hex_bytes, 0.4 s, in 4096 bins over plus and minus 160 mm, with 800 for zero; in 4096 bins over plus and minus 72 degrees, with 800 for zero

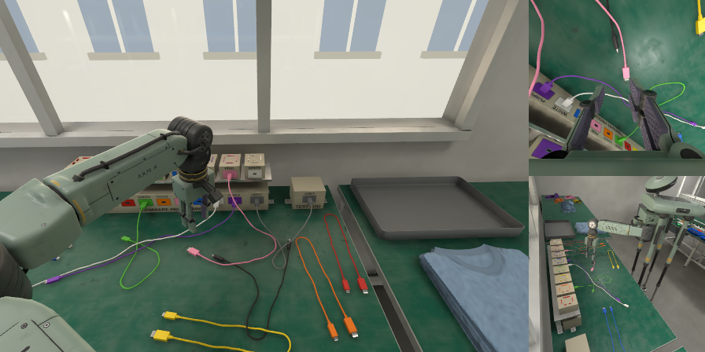R -178 444 488, -11 99 9, -61 1 -79, 40. Base. Camera 568, 0 54 84, 100 0 0

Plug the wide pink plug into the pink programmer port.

8858E3A2D7DF7EB71FAAB800800800
